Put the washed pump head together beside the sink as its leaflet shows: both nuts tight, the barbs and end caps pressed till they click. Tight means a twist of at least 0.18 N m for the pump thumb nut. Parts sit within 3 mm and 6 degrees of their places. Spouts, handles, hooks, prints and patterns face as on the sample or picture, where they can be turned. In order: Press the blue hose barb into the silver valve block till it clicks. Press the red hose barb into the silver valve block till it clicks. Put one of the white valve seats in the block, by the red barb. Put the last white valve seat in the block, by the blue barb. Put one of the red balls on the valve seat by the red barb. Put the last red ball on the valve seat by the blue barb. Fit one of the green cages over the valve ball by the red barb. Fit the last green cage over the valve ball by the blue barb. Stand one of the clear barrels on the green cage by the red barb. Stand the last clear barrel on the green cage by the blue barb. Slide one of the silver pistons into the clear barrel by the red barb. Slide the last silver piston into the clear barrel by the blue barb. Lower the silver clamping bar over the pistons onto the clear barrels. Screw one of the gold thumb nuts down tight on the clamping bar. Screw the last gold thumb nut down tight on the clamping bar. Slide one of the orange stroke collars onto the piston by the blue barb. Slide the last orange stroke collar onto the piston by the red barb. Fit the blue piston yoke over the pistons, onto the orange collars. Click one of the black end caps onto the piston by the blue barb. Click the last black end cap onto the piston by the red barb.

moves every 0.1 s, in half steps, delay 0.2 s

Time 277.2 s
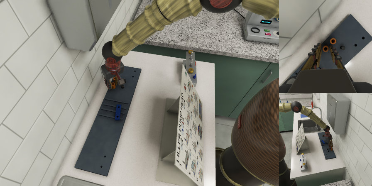C553 R463682398485596522583500555033e549545359

hold
hold
hold
hold
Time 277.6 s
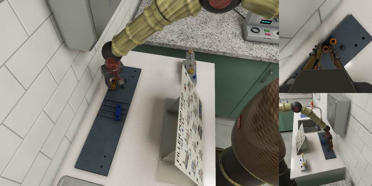C553 R462682398485596522583500555024e549545359

hold
R502496501500500500494
hold
hold
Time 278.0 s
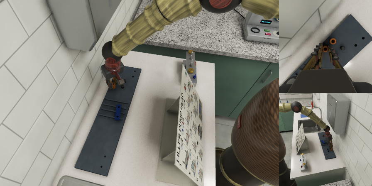C553 R463682398485596522583500555020e549545359

hold
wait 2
R506484501
R513468502501502503500
R534448504500504504500
